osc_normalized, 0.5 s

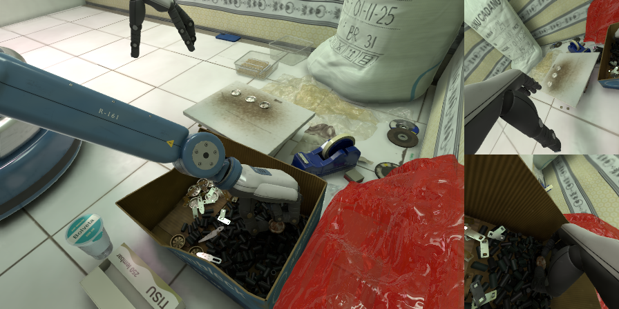R 816 -480 39, 12 -37 -92, 99 12 8, 17, tips 24 39 155, 24 91 157, 9 62 96, -14 57 86, -30 57 78. L 639 28 289, 0 0 -100, -100 0 0, 136, tips 21 15 175, 30 -148 177, 6 -149 178, -18 -150 173, -40 -147 146. Camera 653 -756 578, 16 70 -70, 97 -26 -3

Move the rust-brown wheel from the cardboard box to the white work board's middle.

[-0.077, 0.051, 0.350, 0.006, 0.005, 0.005, 0.97, 0.000, 0.000, 0.000, 0.000, 0.000, 0.000, 0.005, 0.007, -0.033, -0.005, 0.007, -0.023, -0.007, 0.012, -0.031, 0.001, 0.003, 0.000, 0.000, 0.000, 0.000, -1.00, 0.000, 0.000, 0.000, 0.000, 0.000, 0.000, 0.000, 0.000, 0.000, 0.000, 0.000, 0.000, 0.000, 0.000, 0.000]
